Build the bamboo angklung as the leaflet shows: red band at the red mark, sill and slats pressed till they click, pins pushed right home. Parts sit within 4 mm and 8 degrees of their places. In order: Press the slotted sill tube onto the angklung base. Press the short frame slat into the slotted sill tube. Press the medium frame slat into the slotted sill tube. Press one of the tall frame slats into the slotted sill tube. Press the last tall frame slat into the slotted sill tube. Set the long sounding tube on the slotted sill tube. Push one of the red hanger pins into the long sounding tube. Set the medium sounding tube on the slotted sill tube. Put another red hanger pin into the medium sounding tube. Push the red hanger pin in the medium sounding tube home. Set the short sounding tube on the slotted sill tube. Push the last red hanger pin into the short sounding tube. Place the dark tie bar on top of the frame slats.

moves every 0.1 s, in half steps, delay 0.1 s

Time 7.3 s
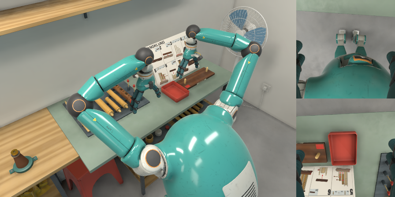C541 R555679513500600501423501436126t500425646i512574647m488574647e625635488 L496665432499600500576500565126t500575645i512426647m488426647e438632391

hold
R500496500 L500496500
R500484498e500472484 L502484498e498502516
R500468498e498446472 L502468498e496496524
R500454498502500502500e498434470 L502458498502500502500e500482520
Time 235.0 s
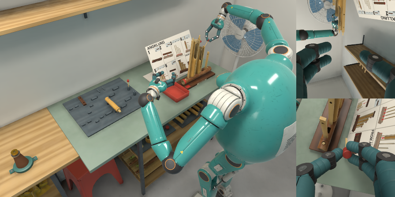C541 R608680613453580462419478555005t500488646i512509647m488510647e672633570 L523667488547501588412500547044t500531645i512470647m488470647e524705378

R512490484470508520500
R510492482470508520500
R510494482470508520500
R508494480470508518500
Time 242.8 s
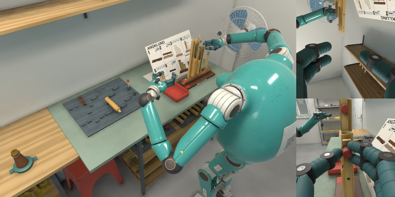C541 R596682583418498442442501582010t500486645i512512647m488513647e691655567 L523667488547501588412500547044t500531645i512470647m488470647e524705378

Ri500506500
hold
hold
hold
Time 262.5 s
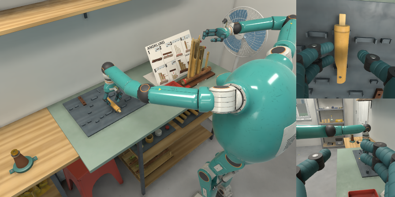C541 R584643541417500444444500583046t500468646i512531647m488531647e705631559 L443718494498600500423498436036t500527646i512474647m488474647e497661441

L500502500
L504510502
L508522504
L508526506
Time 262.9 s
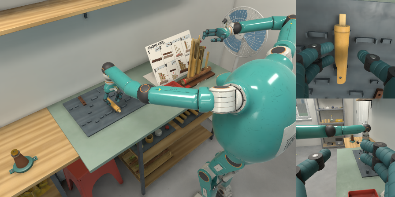C541 R585643541417500444444500583046t500468646i512531647m488531647e705631559 L443719494497600500423498436036t500527646i512474647m488474647e497661440

L506526504
L504526502
L502528500
L500528500
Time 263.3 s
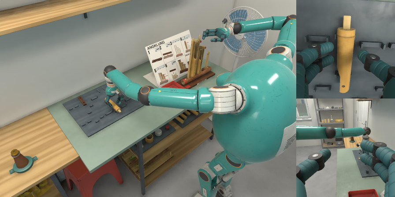C541 R584643541417500444444500583046t500468646i512531647m488531647e705631559 L445725495497600500423498436036t500527646i512474647m488474647e498664441

L500524500
L500514500
hold
hold
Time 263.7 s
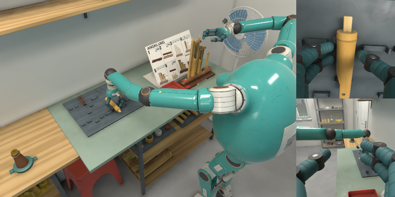C541 R585643541417500444444499583046t500468646i512531647m488531647e705630559 L445729495497600500423497436036t500527645i512474647m488474647e498666442

hold
Lt500496500i500505500m500504500
L500508500500500498500m500505500
Lt500495500i500505500m500505500
Li500505500m500505500
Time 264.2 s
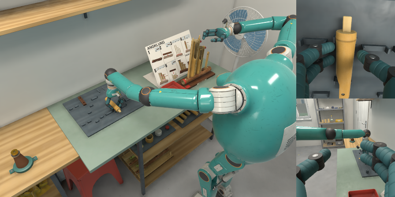C541 R585643541417500444444500583046t500468646i512531647m488531647e705631559 L444729495497600499424497436031t500526645i512477647m488477647e499666442

Lt500495500i500501500m500505500
Lm500501500
Lt500495500m500499500
Lt500496498i500504499m500505498
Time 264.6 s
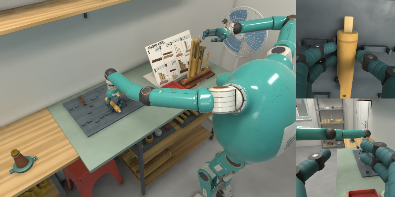C541 R585643541417500444444500583046t500468646i512531647m488531647e705631559 L445730495497600499423497436027t500523646i512479647m488480647e499666442

L500502498t500488496i500511497m500512496
Lt500481492i500517494m500519493
Lt500480492i500518494
Lm500518494
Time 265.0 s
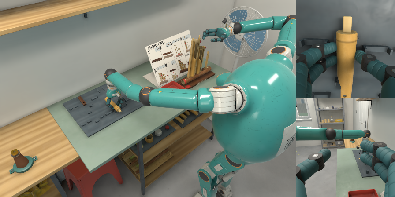C541 R585643541417500444444500583046t500468646i512531647m488531647e705631559 L445730495498600499423498436024t500521645i512480646m488480646e499666442

hold
hold
R490502490500506502500t500502500i500498500m500498500 L498488498
R478506480500510506500t500505499i500495499m500496499 L498476498
R468514468500512506500t500502500i500498500m500499500 L500468500502502500500
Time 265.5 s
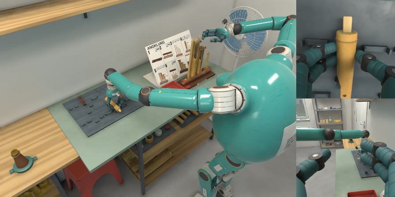C541 R583643539415498447447499585045t500469646i512530647m488530647e705631559 L445728495498600499423498436024t500521645i512480646m488481646e498666442

R458524460500512504500m500499500 L506470502504502500500t500486495i500512497m500513496
R446526456500506498500i500501500 L514470506508504498500i500511497
R440522460502500492500i500501500 L522468508514510498500
R458514476504494488500 L532462510522514496500i500512496
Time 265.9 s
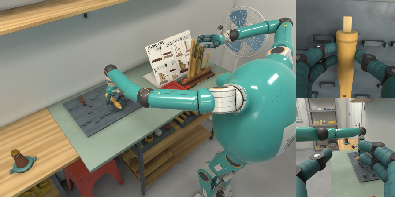C541 R573648531413498452452498587041t500470645i512528647m488529646e699636563 L447721496498600504422501438024t500521645i512480647m488480647e497664437

R482504494506490488500 L540458510526516496500i500513496m500514495
R498500508506490490500 L550456512528518496500
R504500512504492492500 L556458514530522494500t500483493i500514495m500516494e492504434
R504502510502494494500 L560462514530522494500t500481492i500516494m500517493e496504438
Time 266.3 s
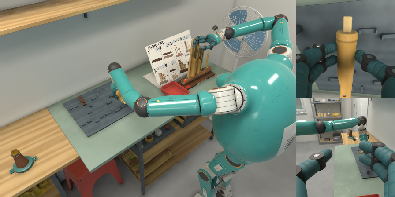C541 R569649530416507446446499584041t500470646i512529647m488529646e691632566 L457712499502597523414514450024t500522645i512480647m488480647e494666423

R500502504500498498500 L560466512530522494500t500480492i500517494m500518493
L562466512530524496500
L564472512530524494500
L566470514530524494500t500486495i500512496m500513496
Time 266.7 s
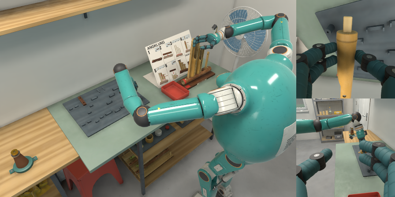C541 R569649531417508445445499583041t500470646i512529647m488529646e691630566 L470705502511589543408525471024t500521645i512480647m488481646e494667411

L566472514530524494500t500484494i500513496m500514495
L566474512530524494500t500485494i500512496
L568474512530526494500t500483493i500514495m500515494
L570472514530526494500t500486495i500511496m500513496
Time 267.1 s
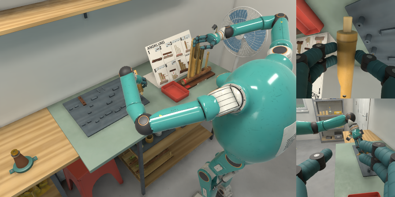C541 R569649531417508445445499583041t500470646i512529647m488529646e691631566 L485698506523577559406533494024t500522645i512480647m488481647e496672403

L570472516530524494500
L572470516530522494500
L572470514530522494500
L572470514530522494500
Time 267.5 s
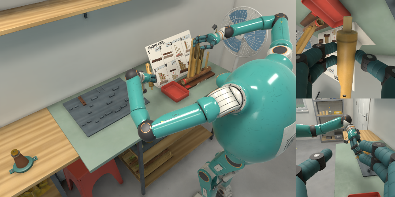C541 R569649531417508445445499583041t500470646i512529647m488529646e691631566 L502691509537561570408534519024t500522645i512480647m488481647e498678400

L574468516530522494500
L576468518532522494500e516536510
L574466518532520494500e518538514
L576468518532520494500e520544522
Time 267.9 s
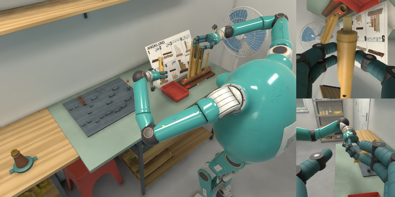C541 R569649531417508445445499583041t500470646i512529647m488529646e691631566 L518683513551542575414531542024t500522645i512480647m488481647e502686401

L576466520532520496500
L578466520534520496500
L578464520534518496500
L578468520532518496500
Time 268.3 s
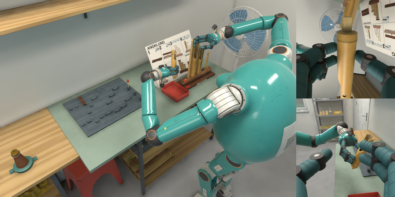C541 R569649531417508445445499583041t500470646i512529647m488529646e691631566 L536675517564522574423520560024t500522645i512480647m488481647e506696407

L576466518532518498500
L566472516528516498500
L556476514522514500500
L542482510516510500500
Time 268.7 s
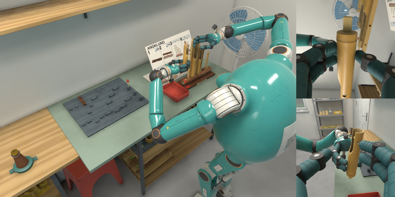C541 R569649531417508445445499583041t500470646i512529647m488529646e691631566 L552668521573506568432506573024t500522645i512480647m488481647e513705417

L530488506512506500500
L516494504
L504498502502502500500
hold
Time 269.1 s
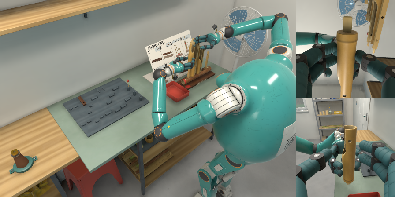C541 R569649531417508445445499583041t500470646i512529647m488529646e691631566 L557666523576501565435501576024t500522645i512480647m488481647e516707422

hold
R494510498
R486522494498500498500
R480530492
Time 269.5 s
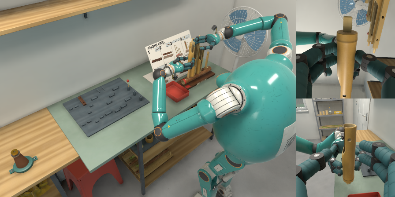C541 R568651530417508445445499583041t500470646i512529647m488529646e690631566 L557666523576501565435500576024t500522645i512480647m488481647e516707422

R478530492498500498500
R476528490496500500500
R476524488
R478520488
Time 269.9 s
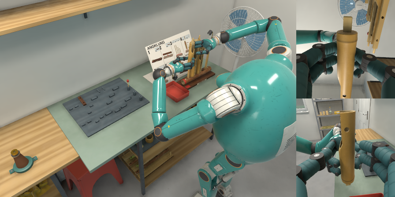C541 R563658528417507444444502583041t500470646i512529647m488529646e683637569 L557666523576501565435501576024t500522645i512480647m488481647e516707422

R482512488
R490506492
R496502496
hold
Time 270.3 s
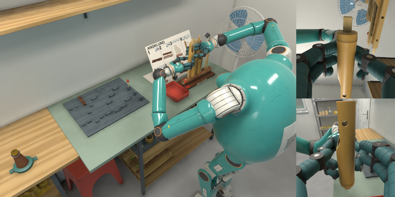C541 R560660526417507444444502583041t500470646i512529647m488529646e680639570 L557666523576501565435501576024t500522645i512480647m488481647e516707422

hold
Rt500504500i500496500m500496500
Rt500505500i500495500m500495500
Rt500505500i500495500
Rt500505500i500495500m500495500
Rt500505500i500495500m500495500
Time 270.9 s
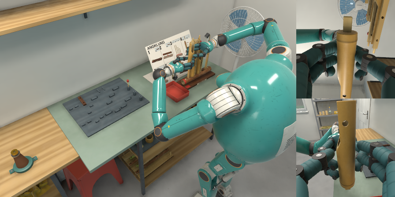C541 R560660526417507444444502583033t500474645i512525647m488525646e680639570 L557666523576501565435501576024t500522645i512480647m488481647e516707422

Rt500505500i500495500m500495500
Rt500502500i500498500m500495500
Rt500506498i500496499m500496499
Rt500512496i500491497m500492497
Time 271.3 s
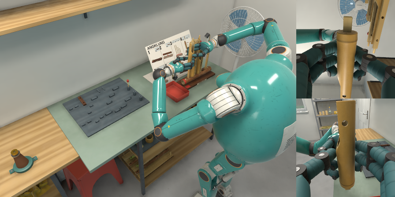C541 R560660526417507444444502583027t500478646i512522647m488521647e680639570 L557666523576501565435501576024t500522645i512480647m488481647e516707422

Rt500517493i500487495m500488495
hold
Rt500516494i500487496m500487496
hold
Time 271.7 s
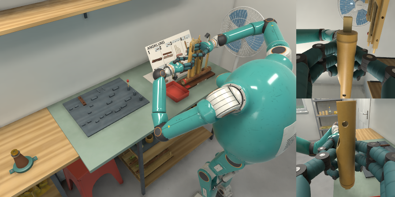C541 R560660526417507444444502583024t500479645i512521646m488521646e680639570 L557666523576501565435501576024t500522645i512480647m488481647e516707422

hold
Lt500493498i500506499m500507498
Lt500501500i500501500m500501500
Lt500502500i500498500m500498500
Lt500502500i500497500m500497500
Lt500503500i500496500m500496500
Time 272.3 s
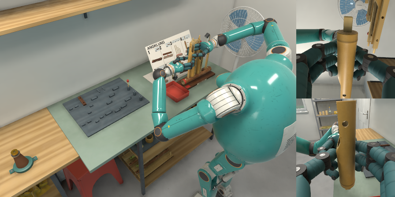C541 R560660526417507444444502583024t500479645i512521646m488521646e680639570 L557666523576501565435501576028t500524645i512479647m488479647e516707422

Lt500506500i500494500m500493500
Lt500505500
Lt500503500
hold
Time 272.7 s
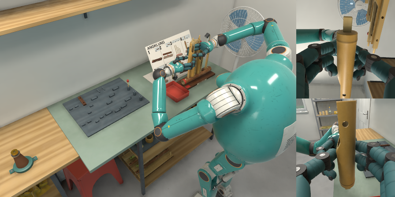C541 R560660526417507444444502583024t500479645i512521646m488521646e680639570 L557666523576501565435501576039t500529645i512473647m488473647e516707422

hold
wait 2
R510500508 L488500488
R522498514 L474500478
R532498516 L466500470e492494468
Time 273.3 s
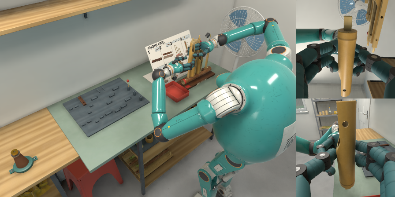C541 R562660527417507444444502583024t500479645i512521646m488521646e681639570 L555666521576501565435501576040t500529645i512472647m488472647e516707421

R540498518 L462500466500498500500
R552500524 L460500462500494500500
R564502534498500502500 L458502456500490500500
R574506548498502504500 L452502446500482500500
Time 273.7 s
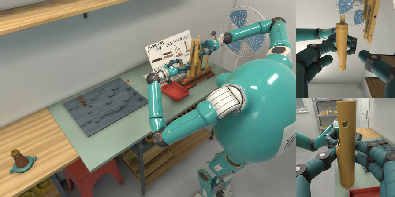C541 R572659532417507445445502583024t500479645i512521646m488521646e690636567 L547666513574501568432501574040t500529645i512472647m488472647e515706413

R578512558498502504500 L446504436500476500500
R574518568500502504500 L442504432500474500500e521500404
R566524578502500506500 L442504432502474500500e527498408
R560528584502500506500 L450502442502476500500
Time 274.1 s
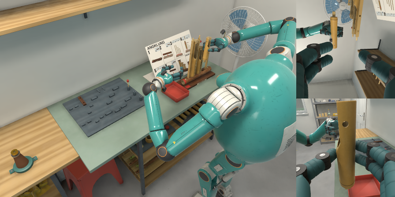C541 R588662545416504446446501584024t500479645i512521646m488521646e704634560 L534667499560501580420500560040t500529645i512472647m488472647e518707395

R560532586502502506500 L458502452500480500500
R560532582502502506500e504504498 L468502466500486500500
R556536580502500506500 L478502476500492500500
R546540582502500508500 L488500486500496500500
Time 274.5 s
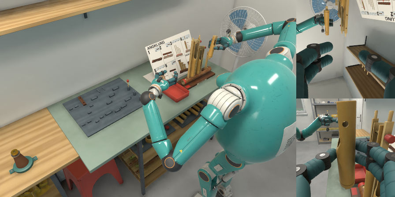C541 R602669564415501447447497585024t500479645i512521646m488521646e708635558 L526667489549501587413500549040t500529645i512472647m488472647e524707381

R534546580502498510500 L496502496500498500500
R510542568504496510500
R484538554504494506500
R472528538502494504500
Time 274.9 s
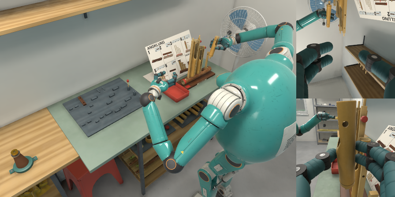C541 R607678579417497445445492583024t500479645i512521646m488521646e702643563 L525667488547501588412500547040t500529645i512472647m488472647e525707380

R474518526502496502500
R486508514
hold
hold
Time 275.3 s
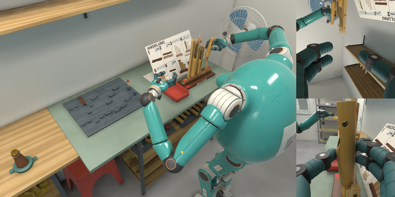C541 R603682584418497442443490582024t500479645i512521646m488521646e693649567 L525667488547501588412500547040t500529645i512472647m488472647e525707380

hold
R496512500500500502500
R492524500500500504500
R490534500502498504500
